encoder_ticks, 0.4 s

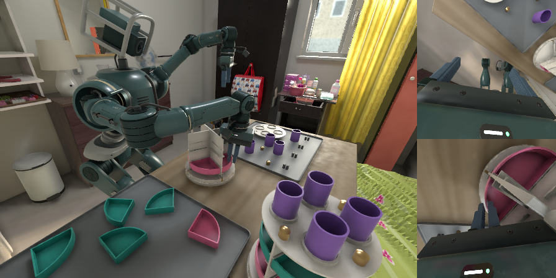R joints 95 39 -90 82 -83 97 -37, 519 -219 874, -8 2 -100, -98 17 8, 9. L joints 137 31 -115 84 -52 96 39, 460 170 1067, 0 0 -100, -12 -99 0, 110. Torso joints 260. Base. Camera 515 -791 1240, -13 88 -46, 99 15 2
3133,2496,1025,2976,1109,3148,1623,9,3605,2403,738,3007,1461,3145,2497,110,260,0,0,2048

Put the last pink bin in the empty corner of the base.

3185,2483,1049,2891,1117,3215,1467,22,3604,2402,738,3006,1461,3145,2497,110,260,0,0,2048
